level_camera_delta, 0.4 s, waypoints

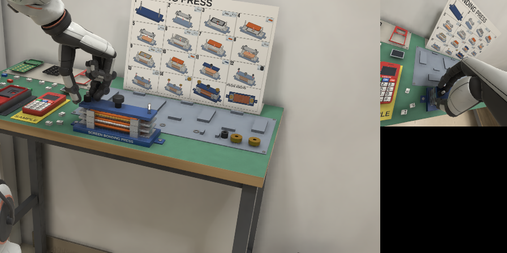R -215 436 1056, 2 100 -1, 72 -1 70, 29, tips 21 41 177, 33 92 177, 9 91 178, -14 59 84, -31 58 76. Base. Camera 523, 4 43 90, 100 -9 0

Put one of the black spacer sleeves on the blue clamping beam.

R502485500500500500499t500500500i500500501m500500500r500499509l502499507 B500500500
